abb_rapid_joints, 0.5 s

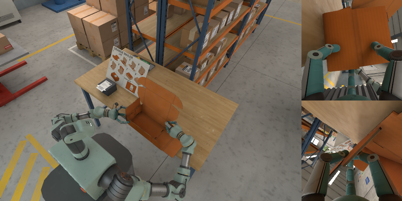R joints 37 35 -25 92 -102 73 14, 575 -119 872, 31 89 -32, -95 30 -8, 3, tips 0 -17 146, 5 0 140, -5 -2 139. L joints 7 52 -26 117 -52 26 -68, 455 145 868, 51 -86 3, 32 22 92, 86, tips 0 60 145, 37 -20 146, -43 -27 150. Torso joints 266. Base. Camera -48 -450 1952, 51 39 -76, 62 -78 1
T_ROB_R: MoveAbsJ [37.2,35.1,-25.1,92.4,-101.9,72.8,14.4], vmax, fine, tool0;
T_ROB_R: g_MoveTo 2.6;
T_ROB_R: Set_thumb [0.0,-16.9,146.4];
T_ROB_R: Set_index [5.3,-0.1,140.1];
T_ROB_R: Set_middle [-5.0,-2.5,139.0];
T_ROB_L: MoveAbsJ [6.9,52.0,-25.8,117.2,-51.9,26.1,-68.3], vmax, fine, tool0;
T_ROB_L: g_MoveTo 86.0;
T_ROB_L: Set_thumb [0.0,60.0,144.8];
T_ROB_L: Set_index [37.3,-20.1,146.3];
T_ROB_L: Set_middle [-43.1,-26.6,150.0];
Set_torso [266.4];
Set_base [0.0,0.0,0.0];

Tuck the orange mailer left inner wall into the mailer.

T_ROB_R: MoveAbsJ [33.0,35.1,-22.9,95.9,-101.1,68.5,9.3], vmax, fine, tool0;
T_ROB_R: g_MoveTo 2.8;
T_ROB_R: Set_thumb [0.0,-11.4,144.3];
T_ROB_R: Set_index [-7.0,-4.2,131.7];
T_ROB_R: Set_middle [7.0,-3.9,131.4];
T_ROB_L: MoveAbsJ [7.1,51.7,-26.0,117.0,-51.9,26.0,-68.3], vmax, fine, tool0;
T_ROB_L: g_MoveTo 84.3;
T_ROB_L: Set_thumb [0.0,60.2,144.8];
T_ROB_L: Set_index [36.0,-20.5,146.4];
T_ROB_L: Set_middle [-41.5,-26.1,150.1];
Set_base [-0.1,-0.1,0.0];
